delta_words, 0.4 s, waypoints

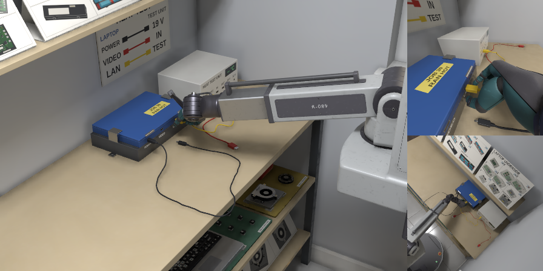R -103 1008 1817, -53 76 37, 56 0 83, 13, tips 15 25 122, 15 70 123, 7 36 86, -9 31 78, -18 32 70. Base. Camera 1074, -1 51 86, 100 2 0

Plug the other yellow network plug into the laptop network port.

R right 4 away 1 tipaway 0 close 8t500506500i500496500m500500500r500500500l500500500 B500500500
